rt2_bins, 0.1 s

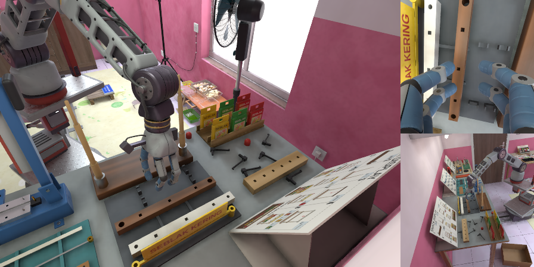R 989 -90 109, 7 -20 -98, -95 30 -13, 33, tips 18 -25 147, 18 24 147, -18 24 146, -18 -25 146. Base. Camera 1274 -349 572, -41 65 -64, 85 53 1

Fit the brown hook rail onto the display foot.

0 134 127 121 138 131 122 189 128 128 128 128 128 128 128 128 128 128 128 128 128 128 128
